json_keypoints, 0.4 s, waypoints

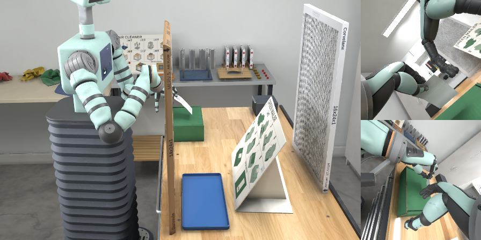R 343 -124 1120, 0 1 -100, 53 85 0, 68, tips 13 -1 104, 18 79 105, 3 79 105. L 382 -22 1136, 84 9 -53, -53 -5 -85, 0, tips 13 -34 104, 17 -43 106, 4 -44 105. Base. Camera 607 -1924 1821, -10 92 -39, 100 10 -2
{"right": {"points": [343.6, -124.7, 1239.9, 319.8, -161.5, 1119.8, 366.3, -86.6, 1120.0], "thumb": [12.6, -1.5, 104.2], "index": [17.8, 79.4, 104.8], "middle": [3.0, 79.1, 105.1]}, "left": {"points": [281.3, -33.3, 1200.2, 376.8, -22.8, 1127.6, 387.4, -21.7, 1144.5], "thumb": [12.7, -34.5, 104.3], "index": [17.1, -42.9, 105.6], "middle": [3.7, -43.8, 105.3]}, "base": [0.0, 0.0, 0.000]}

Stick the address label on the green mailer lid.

{"right": {"points": [387.6, -112.5, 1239.3, 377.9, -139.0, 1119.1, 399.0, -84.2, 1119.6], "thumb": [12.6, 14.2, 104.3], "index": [17.8, 64.9, 104.9], "middle": [3.0, 64.3, 105.1]}, "left": {"points": [301.0, -32.5, 1180.3, 396.4, -21.9, 1107.5, 407.1, -20.9, 1124.5], "thumb": [13.7, -43.4, 101.3], "index": [16.7, -35.3, 102.7], "middle": [3.8, -41.0, 103.7]}, "base": [0.5, 0.5, 0.000]}
